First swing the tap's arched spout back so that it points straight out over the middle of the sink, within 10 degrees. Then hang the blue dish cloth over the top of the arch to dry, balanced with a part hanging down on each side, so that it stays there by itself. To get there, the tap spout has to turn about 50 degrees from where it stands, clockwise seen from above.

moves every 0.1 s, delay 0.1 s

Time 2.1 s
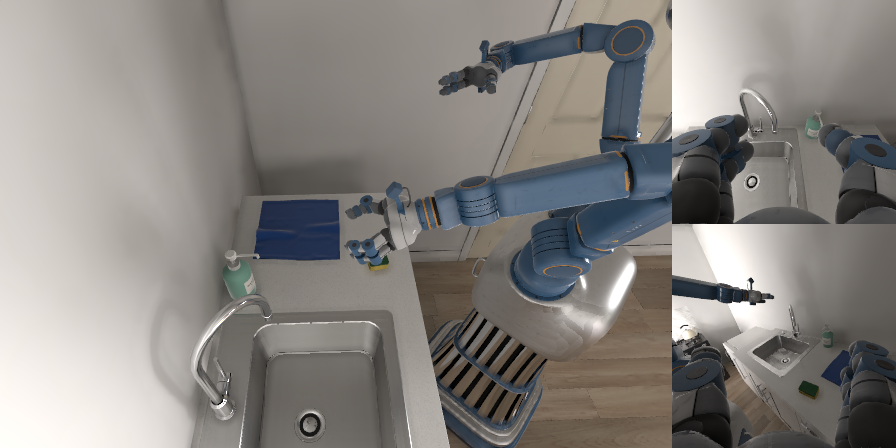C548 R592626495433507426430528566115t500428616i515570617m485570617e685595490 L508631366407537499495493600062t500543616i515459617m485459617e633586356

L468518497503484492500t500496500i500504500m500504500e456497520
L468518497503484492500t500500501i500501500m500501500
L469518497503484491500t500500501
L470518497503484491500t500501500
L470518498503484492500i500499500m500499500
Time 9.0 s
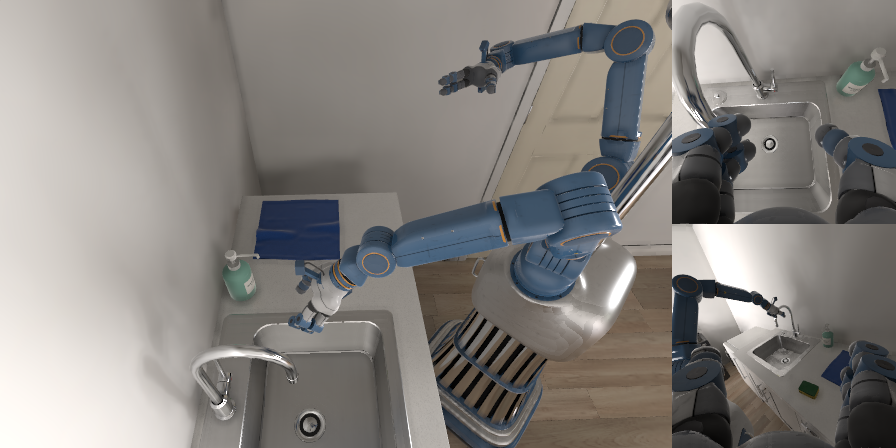C548 R592626495433507426430528566115t500428616i515570617m485570617e685595490 L482670352435575496497503600059t500541616i516460618m485460618e589599348

L498524547499500498500
L498525546499500498500
L498524546499500498500
L498523546
L498523546499500499500
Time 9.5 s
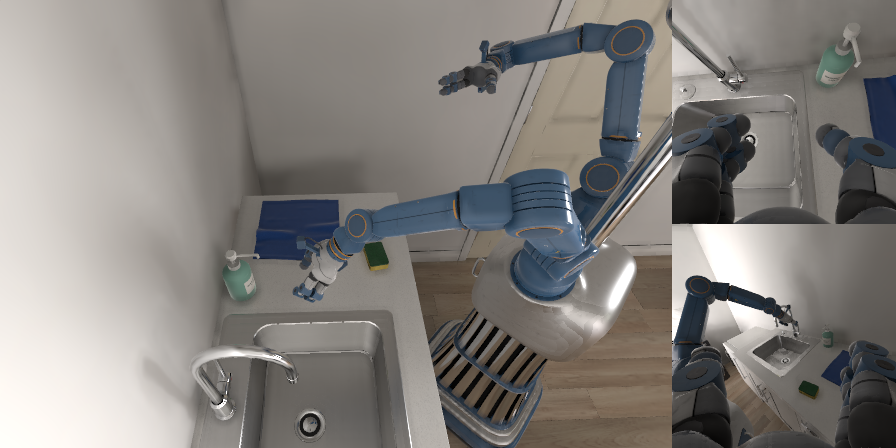C548 R592626495433507426430528566115t500428616i515570617m485570617e685595490 L481684378438578495498505600059t500542616i516460618m485459618e578604355

L499524546499500498500
L498524546499500498500
L498524546499500498500
L499524546
L499524546499500499500
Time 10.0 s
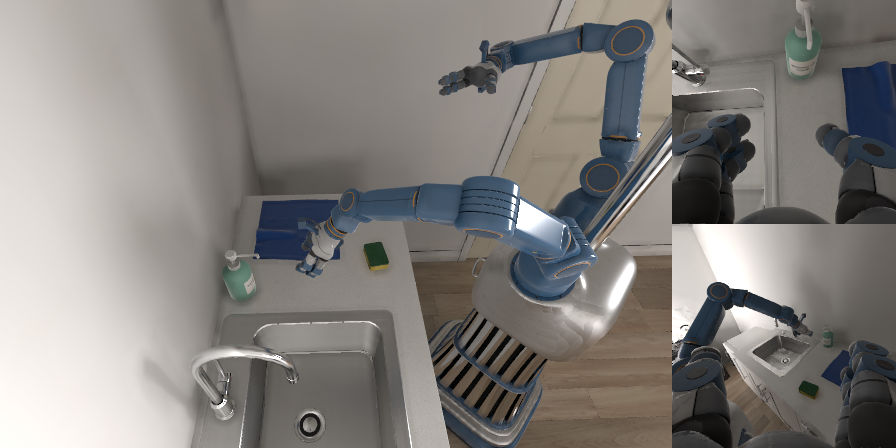C548 R592626495433507426430528566115t500428616i515570617m485570617e685595490 L480697404440580493498507600059t500542616i516460618m485459618e563615364

L498523545499500498500e477528525
L498523545499500498500
L498524546499501498500
L499524547
L499523545499500499500
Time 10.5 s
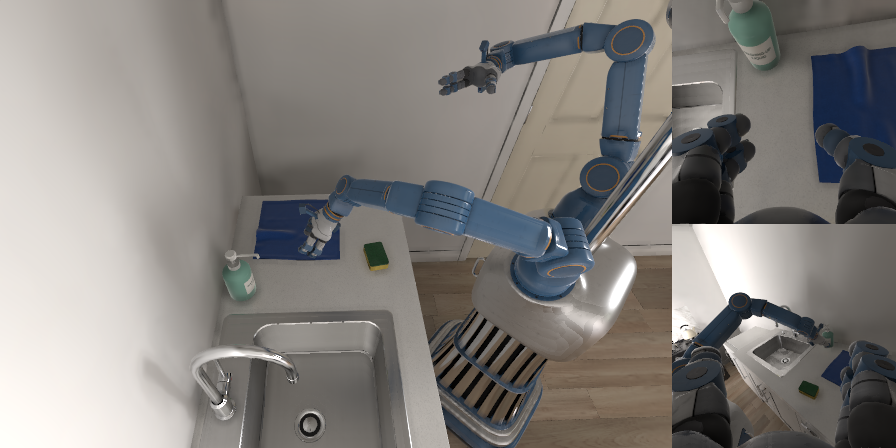C548 R592626495433507426430528566115t500428616i515570617m485570617e685595490 L479711429443582491498509600059t500542616i516460618m485459618e552630380

L499522543499500499500
L499520539499500499500
L499516530499500499500
L500511522
L500505511
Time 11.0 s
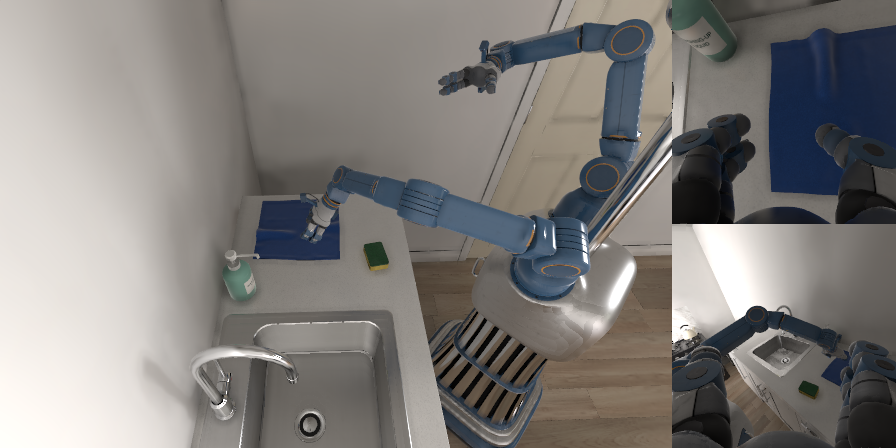C548 R592626495433507426430528566115t500428616i515570617m485570617e685595490 L478723452446583489499512599059t500542616i516460618m485459618e548646399

hold
hold
hold
L493509500
L486519500
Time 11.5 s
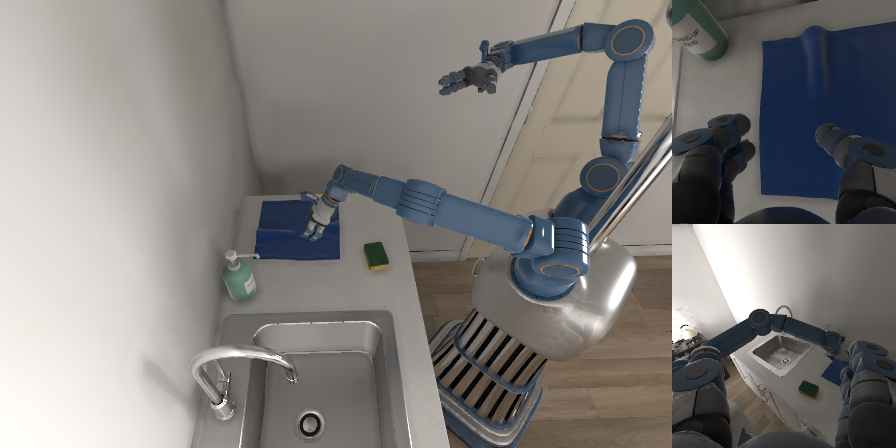C548 R592626495433507426430528566115t500428616i515570617m485570617e685595490 L478724455445583490499512599059t500542616i516460618m485459618e548648402

L482525499
L481525499500501500500
L485523499
L490519499
L493515500
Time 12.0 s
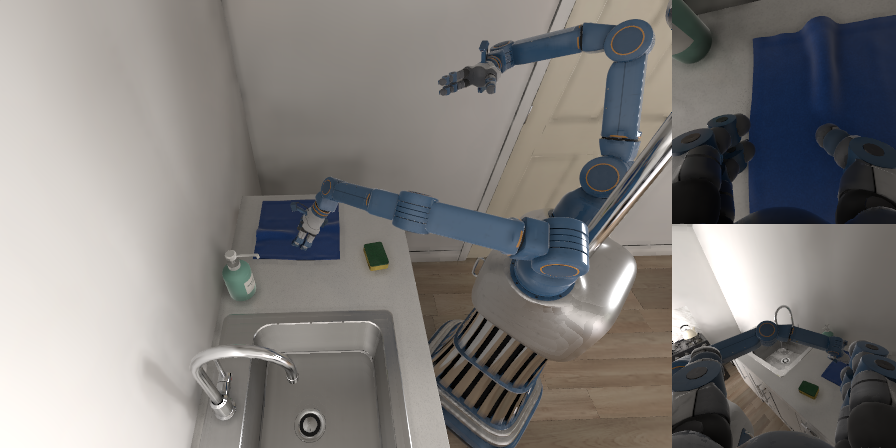C548 R592626495433507426430528566115t500428616i515570617m485570617e685595490 L469737454446583490499512599059t500542616i516460618m485459618e548662408

L495513500
L496514500
L497513500
L499507500
hold
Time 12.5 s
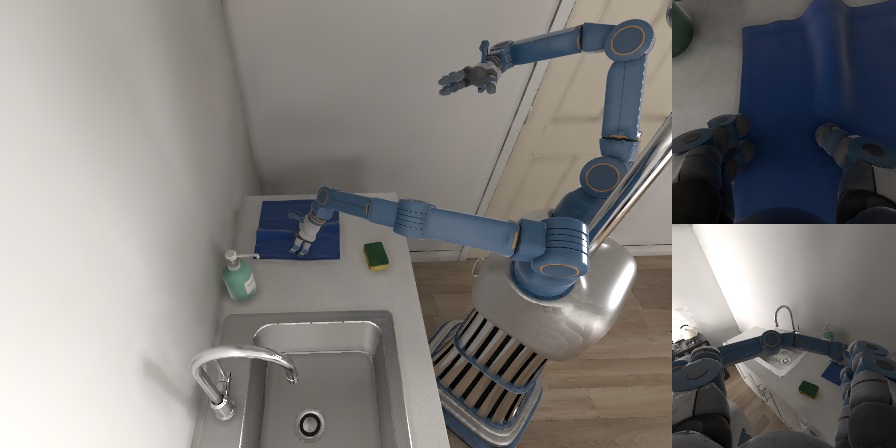C548 R592626495433507426430528566115t500428616i515570617m485570617e685595490 L466745454446583490499512599059t500542616i516460618m485459618e549672412

hold
Lt500501500
Lt500498500i499503500m500503500
Lt500495500i499505500m500505500
Li500505500
L500501499498500500500t500495500i500506500m500505500
Lt500495500i500506500m500505500
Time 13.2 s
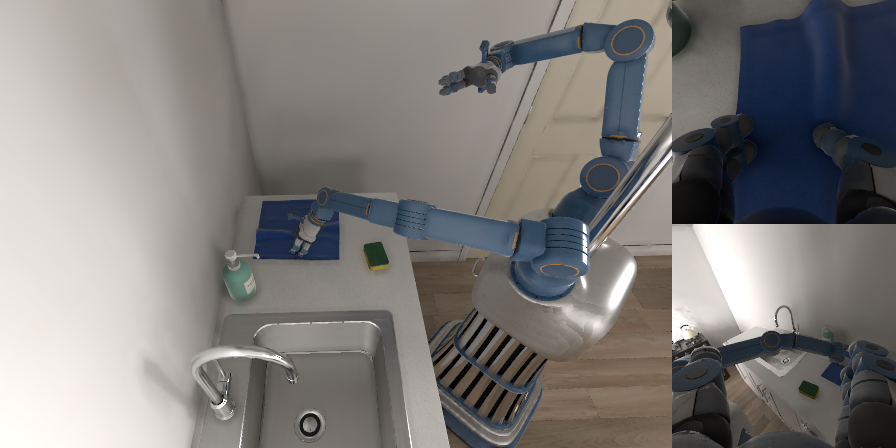C548 R592626495433507426430528566115t500428616i515570617m485570617e685595490 L466745455445583490499511599053t500539616i515463618m485462618e549672412

L501501499498500500500t500495500i500506500m500506500
Lt500495500i500506500m499506500
L501501500498500499500t500495500i500506500m499506500
L500501499498500499500t500495500i500506500m499506500
L501501499498500500500t500495500i500506499m500506499
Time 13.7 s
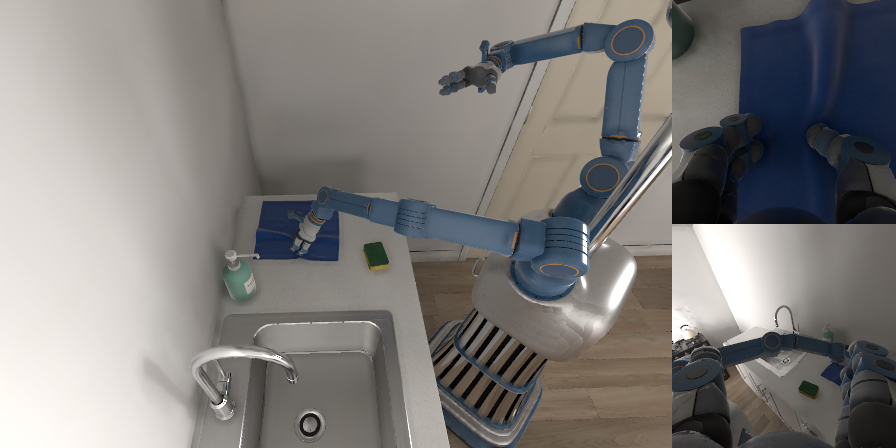C548 R592626495433507426430528566115t500428616i515570617m485570617e685595490 L466745455445583488500514599040t500532616i515470618m485468618e550673413

L501501499497500500500t500495500i500506499m500506499
L500501499497500500500t500495500i500506499m500506499
L500501499497499500500t500495500i500505500m500505500
Lt500496500i500504500m500504500
L501501500t500496500i500504500m500504500
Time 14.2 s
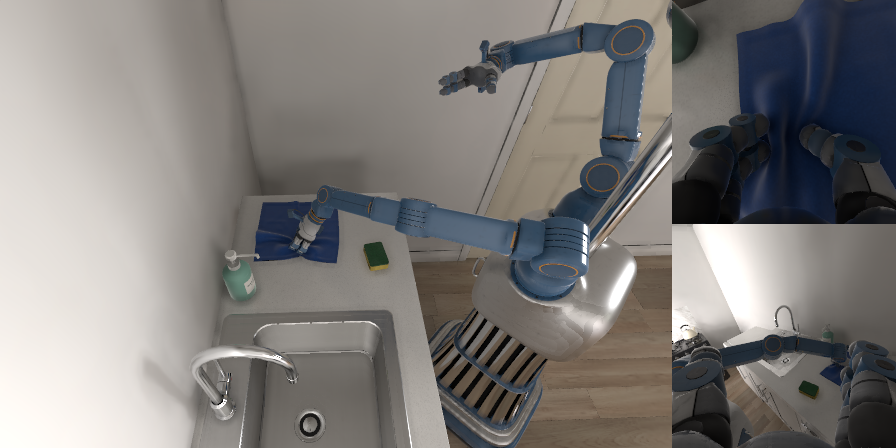C548 R592626495433507426430528566115t500428616i515570617m485570617e685595490 L466745454445582484499518598026t500526616i515478617m485476617e552675416

L501501499499500500500t500496500i500505500m500505500
Lt500496500i500505500m500505500
Lt500496500i500505500m500505500
Lt500496500i500505500m499505500
Lt500496501i500506503m499506500
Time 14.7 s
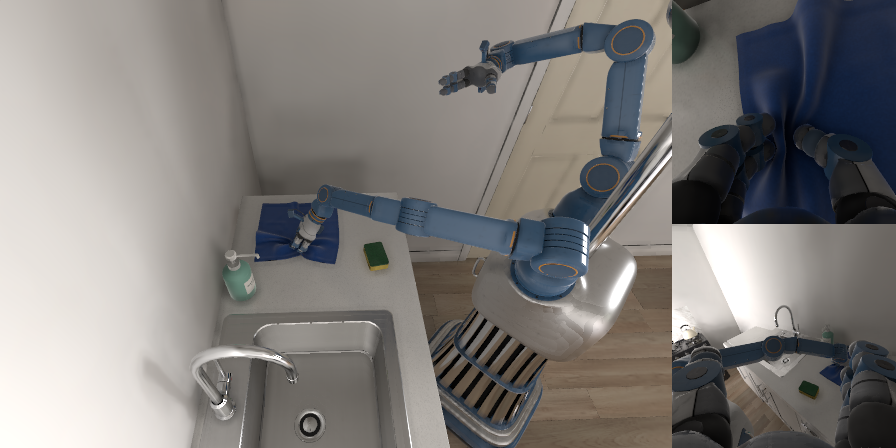C548 R592626495433507426430528566115t500428616i515570617m485570617e685595490 L466745455445582483499520598016t500520616i515483618m486480618e552675417

Lt500496500i500507502m499506499
Lt500495500i500508500m499508502
Lt500494500m499508502
Li500506498m499508501
L500500499t500494500m498507499
